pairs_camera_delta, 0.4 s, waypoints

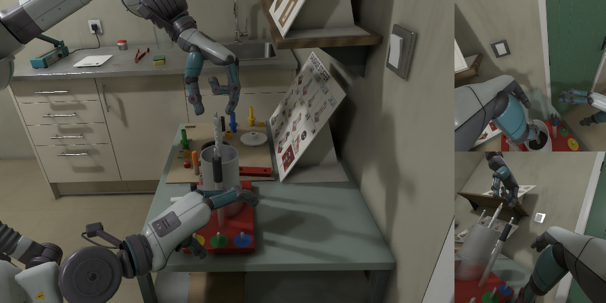R -9 141 640, 59 30 75, 60 -78 -16, 119, tips 21 -14 152, 30 130 154, 6 130 154. L -28 -97 719, 1 98 19, -98 -3 20, 27, tips 21 -25 153, 22 -91 154, 9 -54 91. Base. Camera 1419, -6 -86 -51

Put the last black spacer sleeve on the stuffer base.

R: position x=+1 y=+0 z=+1 rotation rx=-0.1 ry=+0.0 rz=+0.1 thumb thumb_x=+0 thumb_y=+0 thumb_z=+0 index index_x=+0 index_y=+0 index_z=+0 middle middle_x=+0 middle_y=+0 middle_z=+0 | L: position x=-4 y=-55 z=+143 rotation rx=-0.4 ry=-10.6 rz=-6.1 grip=+1 thumb thumb_x=+0 thumb_y=+0 thumb_z=+0 index index_x=+0 index_y=+0 index_z=+0 middle middle_x=+0 middle_y=+0 middle_z=+1 | base forward=+0 left=+0 turn_left=+0.0
